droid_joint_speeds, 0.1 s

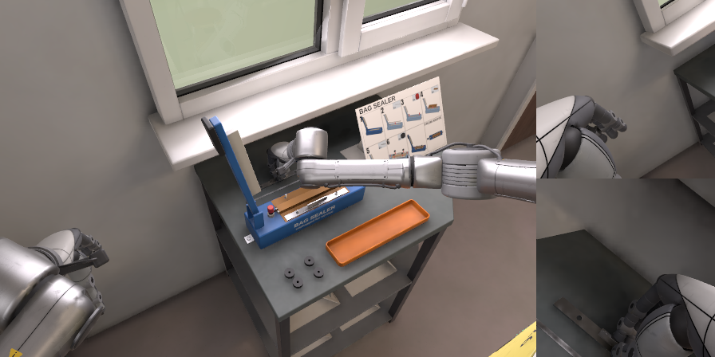R joints 44 24 -56 70 18 -53 57, 771 -128 740, 6 2 -100, 100 5 6, 0, tips 17 42 133, 24 56 134, 8 54 134, -11 47 60. L joints 23 81 -33 130 51 -60 58, 562 366 971, -1 -9 -100, -100 6 0, 104, tips 9 10 133, 25 -112 135, 6 -113 135, -11 -113 131. Torso joints 731. Base. Camera 152 238 1506, 60 -32 -73, -52 -85 -5

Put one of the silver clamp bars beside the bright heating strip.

[0.00, 0.00, 0.00, 0.00, 0.00, 0.00, 0.00, 1.00, 0.000, 0.000, 0.000, 0.000, 0.000, 0.000, 0.000, 0.000, 0.000, 0.000, 0.000, 0.000, 0.00, 0.00, 0.00, 0.00, 0.00, 0.00, 0.00, 0.00, 0.000, 0.000, 0.000, 0.000, 0.000, 0.000, 0.000, 0.000, 0.000, 0.000, 0.000, 0.000, 0.000, 0.000, 0.000, 0.00]
